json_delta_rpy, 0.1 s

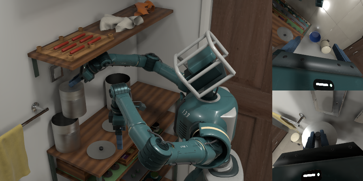R 673 -213 355, 80 13 -59, 16 -99 0, 19. L 380 170 329, 0 0 -100, 0 100 0, 110. Base. Camera 224 1253 1176, 7 -86 -50, -100 -7 -2

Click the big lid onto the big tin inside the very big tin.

{"right": {"position": {"x": 8.5, "y": 10.7, "z": -0.2}, "grip": 0.00}}
